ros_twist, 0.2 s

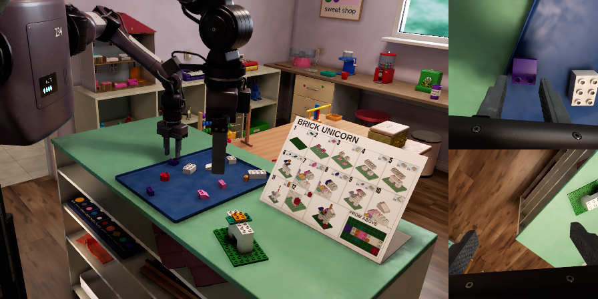R 488 -152 377, 0 0 -100, 0 100 0, 110. L 284 577 52, 0 0 -100, 89 -45 0, 38. Base. Camera 509 -782 644, -2 92 -38, 100 4 5

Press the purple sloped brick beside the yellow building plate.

right_twist: {linear: {x: 0.000, y: 0.000, z: 0.000}, angular: {x: 0.00, y: 0.00, z: 0.00}}
right_gripper: {position: 0.110}
left_twist: {linear: {x: 0.000, y: -0.005, z: -0.030}, angular: {x: 0.00, y: 0.00, z: 0.00}}
left_gripper: {position: 0.038}
cmd_vel: {linear: {x: 0.000, y: 0.000}, angular: {z: 0.00}}
